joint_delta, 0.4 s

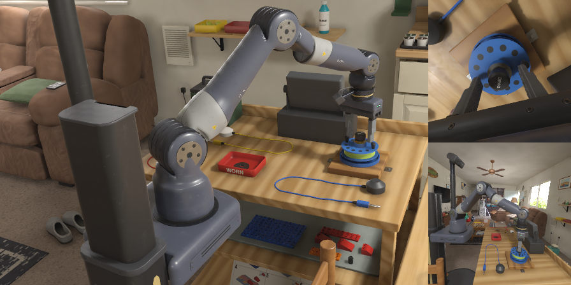R joints 27 57 54 0 68 168, 589 -267 103, 0 0 -100, 26 97 0, 60. Torso joints 552. Base. Camera -747 -672 751, 74 52 -43, 54 -84 -9

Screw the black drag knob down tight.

R500465475500560500530 B500500500
